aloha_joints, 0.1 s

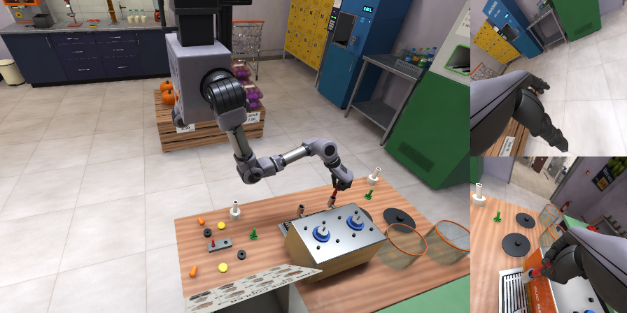R joints 12 2 95 -22 -78 40, 529 -352 273, 1 -1 -100, 76 -65 2, 3, tips 14 36 125, 21 54 125, 5 54 125, -12 43 55, -28 40 51. L joints -21 7 133 -14 -81 33, 340 340 292, 0 0 -100, -87 -50 0, 96, tips 15 12 123, 26 -105 124, 5 -106 125, -16 -106 122, -40 -102 103. Torso joints 607. Base. Camera -174 -871 1038, 28 72 -64, 94 -34 3
[-0.362, 0.119, 2.319, -0.238, -1.407, 0.569, 1.00, 0.015, 0.012, 0.123, 0.026, -0.105, 0.124, 0.005, -0.106, 0.125, -0.016, -0.106, 0.122, -0.040, -0.102, 0.103, 0.208, 0.039, 1.660, -0.384, -1.355, 0.696, 0.03, 0.014, 0.036, 0.125, 0.021, 0.054, 0.125, 0.005, 0.054, 0.125, -0.012, 0.043, 0.055, -0.028, 0.040, 0.051, 0.607, 0.000, 0.000, 0.000]

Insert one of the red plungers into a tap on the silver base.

[-0.361, 0.118, 2.319, -0.239, -1.407, 0.568, 1.00, 0.015, 0.012, 0.123, 0.026, -0.105, 0.124, 0.005, -0.106, 0.125, -0.016, -0.106, 0.122, -0.040, -0.102, 0.103, 0.196, 0.031, 1.644, -0.413, -1.308, 0.711, 0.00, 0.017, 0.052, 0.119, 0.020, 0.044, 0.121, 0.005, 0.046, 0.121, -0.012, 0.044, 0.055, -0.027, 0.040, 0.051, 0.607, 0.000, 0.000, 0.000]
